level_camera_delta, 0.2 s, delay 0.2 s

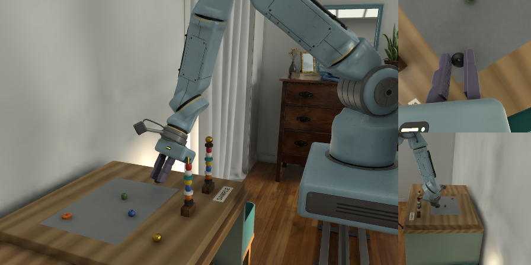R -101 315 758, -40 84 -37, -68 0 74, 18. Base. Camera 1144, 0 26 96, 100 -1 0

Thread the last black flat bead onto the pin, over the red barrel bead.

R510417485500518500496 B500500500
